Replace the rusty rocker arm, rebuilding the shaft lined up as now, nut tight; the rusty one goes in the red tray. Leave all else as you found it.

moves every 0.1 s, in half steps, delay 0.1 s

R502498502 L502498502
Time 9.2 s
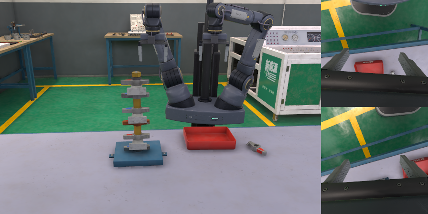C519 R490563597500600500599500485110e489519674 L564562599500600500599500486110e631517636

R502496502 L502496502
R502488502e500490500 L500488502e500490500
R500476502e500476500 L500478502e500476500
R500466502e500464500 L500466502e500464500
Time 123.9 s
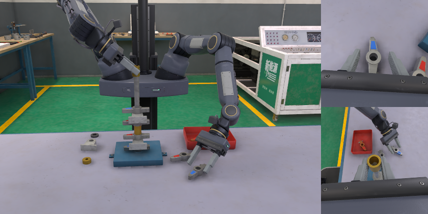C519 R480555498577564506509500400026e406491563 L531632465444564447431499572062e562538551

R498568502 L500504502500498500460
R498580504e491542469
R498584504 L498496502500500500460
R498574504 L498498502500500500460
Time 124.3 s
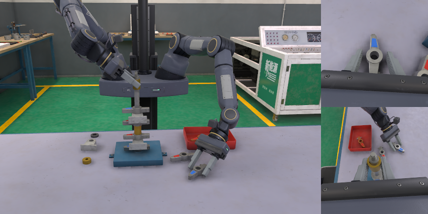C519 R480568498576564506508500400026e405496558 L531634465445564447430500572045e562540551

R498562504 L498498502500500500466
R498544504
R498528504
R498512504
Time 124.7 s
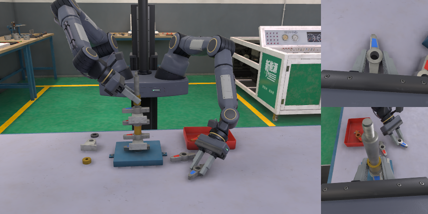C519 R480581498576564506508500400026e404503554 L531634465445564447430500572033e562540551

hold
hold
R498498504500500500524 L498484502
L498468502500502500500
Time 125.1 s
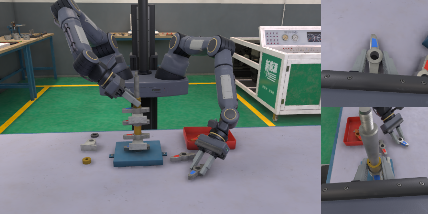C519 R480583498576564506508500400026e404504553 L531634465445564447430500572033e562540551

L496438504
L493414511498506500500
L482396520498510500500
R496496500 L474394528500516500500
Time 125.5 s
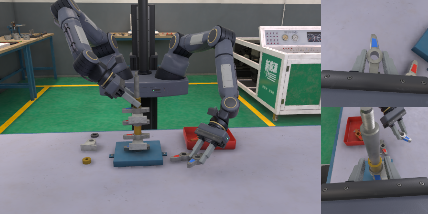C519 R480583498576564506508500400048e404504554 L530621466444564448432500574033e562531553

R488494499 L469394533500518500500
R476492500 L469392535500520500500
R452486498 L467392535500520500500e474424526
R430482498500500500532 L469390535500520500500
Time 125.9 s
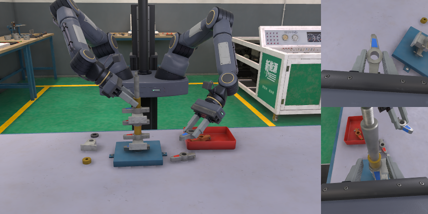C519 R477582498576564506508500400050e403503554 L524599472438564455442500581033e560513558

R414492501500502500500 L467392533500520502500
R410510510500504500500 L467392535500520502500
R417538519500506500500 L467394535500520500500
R426558526500506500500 L467394535500518500500
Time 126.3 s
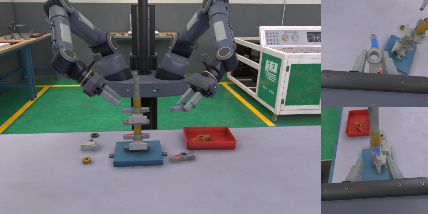C519 R459582498577564505506500400057e395502558 L517578479432564465454500589033e556498565

R435572534502508500500 L463394535500520500500
R437576535500510500500 L453400538500522500500
R439574535500508500500 L439414537500522500500
R437578535500508502500 L423424539500524502500
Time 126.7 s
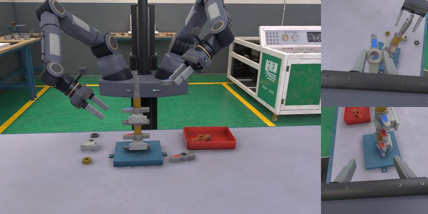C519 R446597505577564500500500400082e386506561 L509557486428564475467500594033e552488572

R439580535500510502500 L407444540500524502500
R441576533500510500500 L401466536500524500500
R445570533500508500500 L398486533500522500500
R450560528500506500500 L408500526500518500500
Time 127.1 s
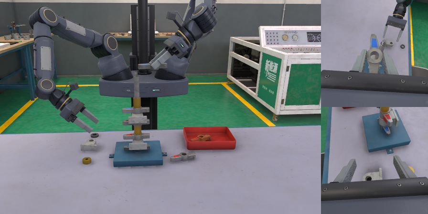C519 R433613512577564496494501400082e378514563 L489547494425565488484500599033e546484575

R466544521500506500500 L433504520500512502500
R479526512 L461502511498506502500
R493510507 L483500507
hold
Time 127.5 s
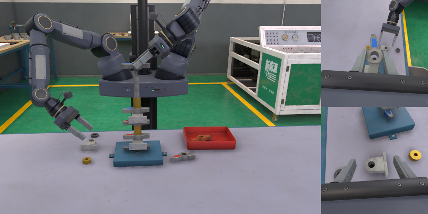C519 R427622515577564493490500400082e372520564 L476548497424564493491500600033e540484573

L502496502500500500500
hold
hold
R500498502
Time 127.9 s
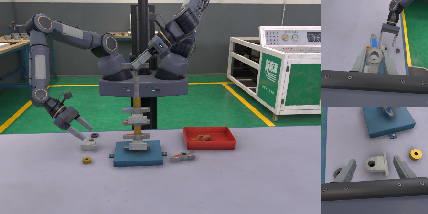C519 R426622515577564493491500400082e372520564 L476548497424564493491500600033e540484573

hold
L504498504
L506498503
hold
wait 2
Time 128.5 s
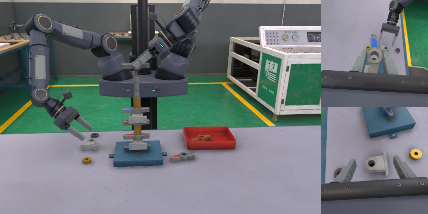C519 R426622515577564493491500400082e372520564 L477548497424564493491500600033e540484573

R508510501 L500508502
R512522499 L498520502
R518538498500498500500e501538484 L500530502
R518548498e500548482 L500532504
R516548499e501548484 L502534504
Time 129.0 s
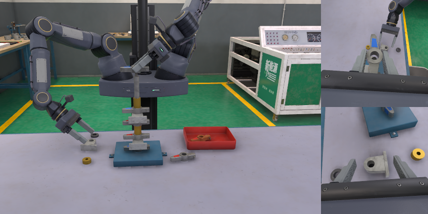C519 R428626515577564494491500400082e372524562 L476552497424564493491500600033e540485572

R510536499500498502460 L500536502
R504516502500498502460 L502550502
R502504502498500500460 L502566504
L502570504
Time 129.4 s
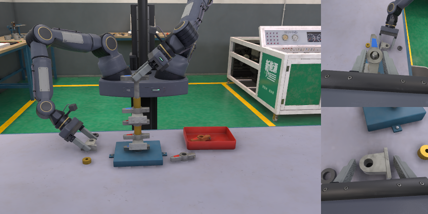C519 R430634514576564495493501400082e373531560 L476561497424564493491500600033e541488569

R502498502500500500460 L500560502
R500498502500500500460 L502540502
R500498502500500500490 L502524502
R500498502500500500490 L502510502
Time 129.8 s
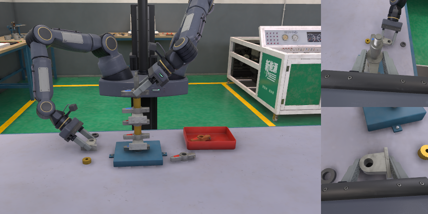C519 R430634514576564494492500400060e372531560 L476574497424564493491500600033e541493564

R502498502500500500490
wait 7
R502496502
hold
hold
R502498500
